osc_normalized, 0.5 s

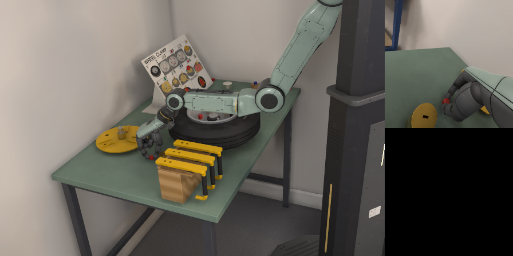R 464 515 759, 0 1 -100, 54 84 0, 4, tips 20 39 148, 22 71 150, 8 52 86, -13 49 76. Base. Camera -956 907 1647, 82 -33 -47, -42 -91 -8

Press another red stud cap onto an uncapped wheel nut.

[-0.003, -0.001, 0.007, 0.000, 0.000, 0.000, 1.00, 0.000, 0.000, 0.000, 0.001, -0.009, -0.001, 0.000, 0.002, -0.039, 0.000, 0.007, -0.030, 0.000, 0.000, 0.000]
